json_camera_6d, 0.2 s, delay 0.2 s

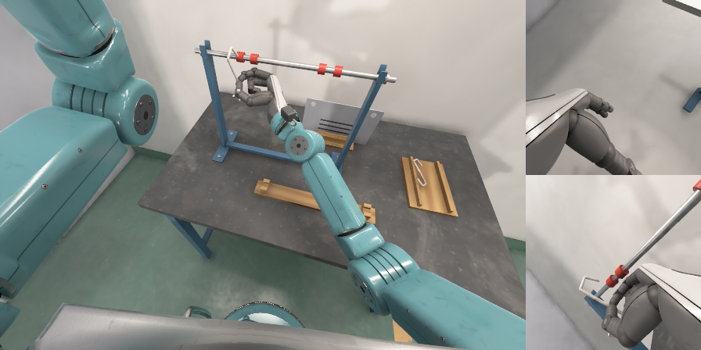R -63 -217 479, -95 -30 8, 30 -88 37, 0, tips 18 39 106, 19 54 108, 7 45 63. L -51 -376 106, 83 -47 30, 55 79 -29, 96, tips 15 12 123, 21 -106 124, 4 -106 125. Base. Camera 1306, 0 -58 -81
{"right": {"position": [-0.063, -0.217, 0.479], "rotation": [0.041, -0.379, -0.924, 0.304, -0.877, 0.373], "gripper": 0.000, "thumb": [0.018, 0.039, 0.106], "index": [0.019, 0.054, 0.108], "middle": [0.007, 0.045, 0.063]}, "left": {"position": [-0.051, -0.376, 0.106], "rotation": [0.103, -0.408, -0.907, 0.547, 0.785, -0.290], "gripper": 0.096, "thumb": [0.015, 0.012, 0.123], "index": [0.021, -0.106, 0.124], "middle": [0.004, -0.106, 0.125]}, "base": [0.000, 0.000, 0.000]}

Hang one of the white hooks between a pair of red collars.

{"right": {"position": [-0.069, -0.222, 0.478], "rotation": [0.047, -0.379, -0.924, 0.324, -0.869, 0.373], "gripper": 0.000, "thumb": [0.018, 0.041, 0.105], "index": [0.020, 0.051, 0.107], "middle": [0.007, 0.044, 0.066]}, "left": {"position": [-0.051, -0.376, 0.106], "rotation": [0.104, -0.408, -0.907, 0.547, 0.785, -0.290], "gripper": 0.096, "thumb": [0.015, 0.012, 0.123], "index": [0.021, -0.106, 0.124], "middle": [0.004, -0.106, 0.125]}, "base": [0.000, 0.000, 0.000]}
